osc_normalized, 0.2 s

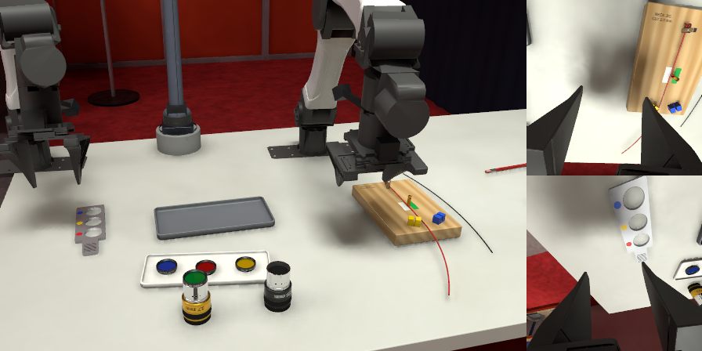R 329 -196 92, 32 2 -95, -1 100 2, 66. L 400 295 98, -10 3 -99, 0 100 3, 75. Camera 1130 14 472, -89 14 -44, 16 99 1

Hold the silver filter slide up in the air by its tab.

[-0.138, 0.123, -0.133, 0.028, -0.077, 0.020, -0.77, 0.000, 0.000, 0.000, 0.000, 0.000, 0.000, -1.00]
